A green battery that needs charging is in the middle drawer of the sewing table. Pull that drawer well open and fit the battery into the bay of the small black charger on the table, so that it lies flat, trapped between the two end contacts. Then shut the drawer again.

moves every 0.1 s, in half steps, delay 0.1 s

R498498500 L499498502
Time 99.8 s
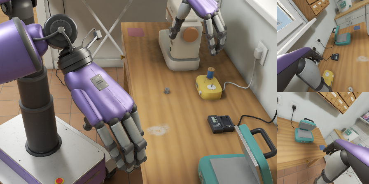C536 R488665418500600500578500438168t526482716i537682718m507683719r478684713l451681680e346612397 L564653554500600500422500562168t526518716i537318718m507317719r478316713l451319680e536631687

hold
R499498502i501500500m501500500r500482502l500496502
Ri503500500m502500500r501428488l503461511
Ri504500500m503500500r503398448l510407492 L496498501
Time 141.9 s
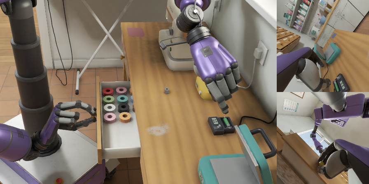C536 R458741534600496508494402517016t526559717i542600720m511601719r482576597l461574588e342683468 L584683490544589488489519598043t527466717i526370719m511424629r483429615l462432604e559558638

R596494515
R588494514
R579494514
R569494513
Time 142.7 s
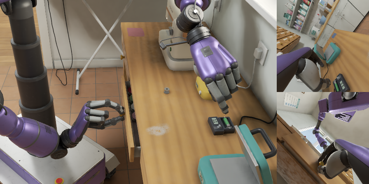C536 R489741538600496508495402517016t526559717i542600720m511601719r482576597l461574588e364682484 L584683490544589488489519598043t527466717i526370719m511424629r483429615l462432604e559558638

R533494509
R525494509
R520494508
R516496507
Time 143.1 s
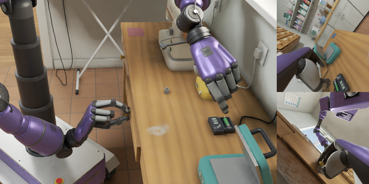C536 R494741538600497507496402517016t526559717i542600720m511601719r482576597l461574588e366682487 L584683490544589488489519598043t527466717i526370719m511424629r483429615l462432604e559558638

R514496507
R512494506
R510494506
R510496506
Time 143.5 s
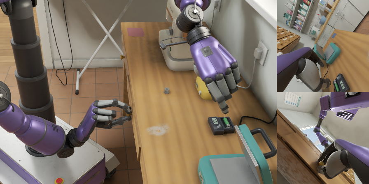C536 R495741538600497507496402517016t526559717i542600720m511601719r482576597l461574588e368682488 L584683490544589488489519598043t527466717i526370719m511424629r483429615l462432604e559558638

R510496506
R510494506
R510494506 L498498500
R510496506
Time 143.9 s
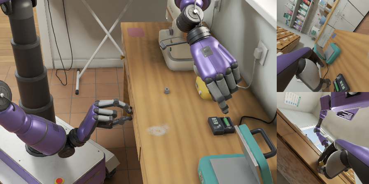C536 R496741538600497507496402517016t526559717i542600720m511601719r482576597l461574588e368682489 L584683490544589488489519598043t527466717i526370719m511424629r483429615l462432604e559558638

hold
R510494506
hold
hold
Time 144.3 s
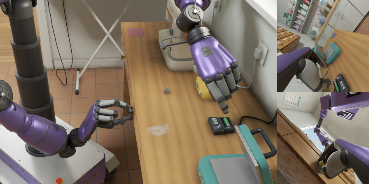C536 R497741539600497507496402517016t526559717i542600720m511601719r482576597l461574588e369681489 L584683490544589488489519598043t527466717i526370719m511424629r483429615l462432604e559558638

hold
Rt501514496i498493498m500494498
R503496505t500501500i500499500m500499500l500500501
Rt500499500i500502500m500501500l500500501
Rt500498500i500503500m500503500l501500500
Rt500497500i500504500m500504500l501500500
R501496504t501492500i500511500m500511500r500499503l501499502
Rt501481501i501525501m500515499r500496509l501496508
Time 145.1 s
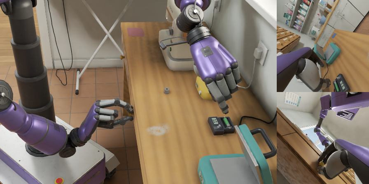C536 R497741539600497507496402517021t525556717i542602719m511604720r482576598l461574589e369681489 L584683490544589488489519598043t527466717i526370719m511424629r483429615l462432604e559558638

R499496502t501474500i500522499m500519499r500498506l501498505
R485496499t501476500i499521498m500512500r500497510l502497508
R469496499t500490500i499506499r500498509l501500505
R447496500t500505501i500498501r500498508l500501505e465508475
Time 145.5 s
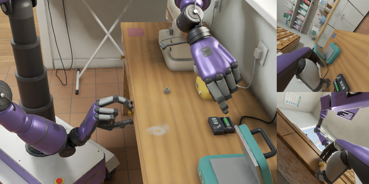C536 R496741539600498507496402517073t526529717i541631718m511625719r483572609l462569598e366682486 L584683490544589488489519598043t527466717i526370719m511424629r483429615l462432604e559558638

R435492503t500510501i500494501l501500503
R430488508r500500502l501500503
R431486514t500504500i500498500r500500502l501499502 L499498502
R436486515l500499502
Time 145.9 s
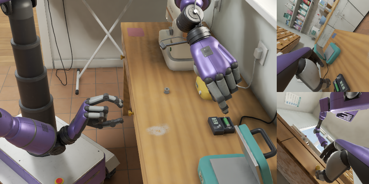C536 R484739539600499506498402518062t527537718i541626719m511625719r483570614l462570602e357683477 L584683490544589488489519598043t527466717i526370719m511424629r483429615l462432604e559558638

R444486515
R454486513l501499501
R462490513
R477494507
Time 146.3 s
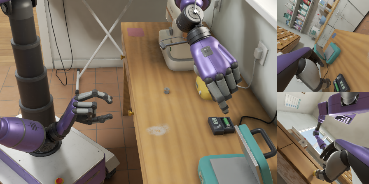C536 R472737542600499506498402518061t527538718i541625719m511625719r483570616l462569604e349683471 L584683490544589488489519598043t527466717i526370719m511424629r483429615l462432604e559558638

hold
hold
hold
hold
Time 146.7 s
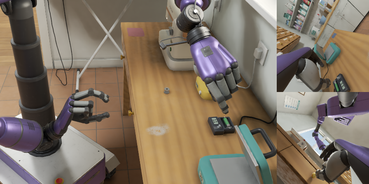C536 R469736543600497507496402517061t527538718i541625719m511625719r483570616l463568604e348683471 L584683490544589488489519598043t527466717i526370719m511424629r483429615l462432604e559558638

hold
hold
hold
hold
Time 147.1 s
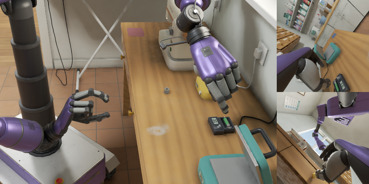C536 R470736543600497507496402517061t527538718i541625719m511625719r483570616l463568604e348683472 L584683490544589488489519598043t527466717i526370719m511424629r483429615l462432604e559558638

hold
hold
hold
hold
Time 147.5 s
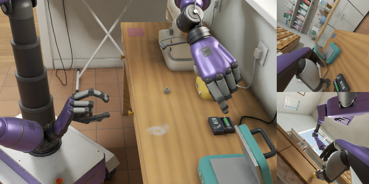C536 R470736543600497507496402517061t527538718i541625719m511625719r483570616l463568604e348683472 L584683490544589488489519598043t527466717i526370719m511424629r483429615l462432604e559558638

done
